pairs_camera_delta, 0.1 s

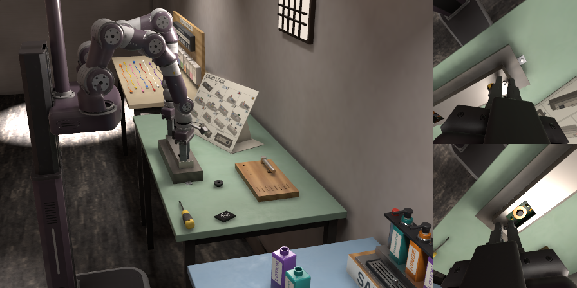R -126 52 2131, 0 92 40, 28 -39 88, 15. L -197 -53 2386, 0 93 37, 45 -33 83, 15. Base. Camera 938, 0 -93 -38

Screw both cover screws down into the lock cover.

R: position x=+1 y=+1 z=+0 rotation rx=+0.4 ry=-21.0 rz=-9.5 grip=+1 | L: position x=+0 y=+0 z=+0 rotation rx=-0.1 ry=-20.8 rz=-8.4
